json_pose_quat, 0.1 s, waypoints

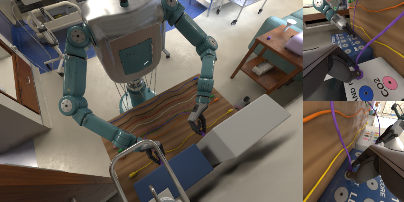R 660 -173 849, 82 1 -57, -1 100 0, 1, tips 16 35 124, 16 58 126, 7 45 64. L 660 60 921, 82 -1 -57, 1 100 -1, 1, tips 16 -36 123, 16 -58 124, 7 -45 64. Base. Camera 728 -239 1582, -45 24 -86, 51 86 -3
{"right": {"position": [0.660, -0.173, 0.849], "rotation": [0.461, -0.004, 0.887, 0.001], "gripper": 0.001, "thumb": [0.016, 0.035, 0.124], "index": [0.016, 0.058, 0.126], "middle": [0.007, 0.045, 0.064]}, "left": {"position": [0.660, 0.060, 0.921], "rotation": [0.463, 0.001, 0.886, -0.004], "gripper": 0.001, "thumb": [0.016, -0.036, 0.123], "index": [0.016, -0.058, 0.124], "middle": [0.007, -0.045, 0.064]}, "base": [0.000, 0.000, 0.000]}

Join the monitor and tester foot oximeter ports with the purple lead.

{"right": {"position": [0.671, -0.175, 0.851], "rotation": [0.460, 0.004, 0.888, -0.002], "gripper": 0.000, "thumb": [0.021, 0.074, 0.102], "index": [0.025, 0.018, 0.101], "middle": [0.007, 0.045, 0.063]}, "left": {"position": [0.670, 0.063, 0.921], "rotation": [0.462, -0.001, 0.887, 0.003], "gripper": 0.000, "thumb": [0.020, -0.073, 0.104], "index": [0.024, -0.021, 0.102], "middle": [0.007, -0.045, 0.063]}, "base": [0.001, 0.000, 0.001]}
